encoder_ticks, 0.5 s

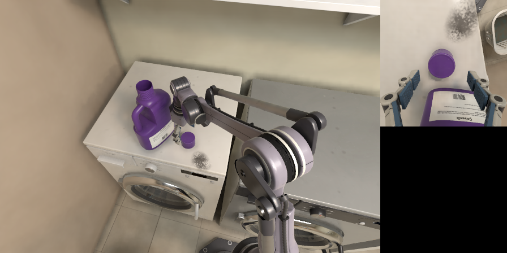R joints 5 27 123 -1 91 -30, 478 -42 73, -2 -1 -100, -43 90 0, 84. Camera 85 149 729, 51 -28 -82, -51 -86 -3
2101,2357,3450,2039,3081,1704,84

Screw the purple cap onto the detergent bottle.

2109,2401,3534,2043,3077,1702,78
